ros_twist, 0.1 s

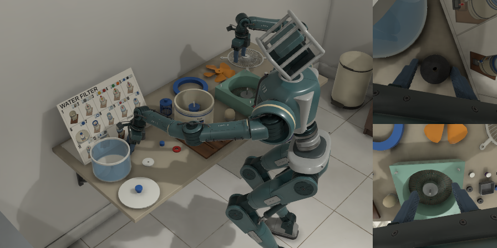R 340 -398 928, 0 0 -100, -26 -97 0, 64. L 685 238 737, 31 16 -94, 50 -87 1, 64. Base. Camera -133 1730 2297, 26 -72 -64, -94 -34 0

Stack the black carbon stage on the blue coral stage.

right_twist: {linear: {x: 0.000, y: 0.000, z: 0.000}, angular: {x: 0.00, y: 0.00, z: 0.00}}
right_gripper: {position: 0.064}
left_twist: {linear: {x: 0.000, y: 0.000, z: 0.000}, angular: {x: 0.00, y: 0.00, z: 0.00}}
left_gripper: {position: 0.061}
cmd_vel: {linear: {x: 0.000, y: 0.000}, angular: {z: 0.00}}
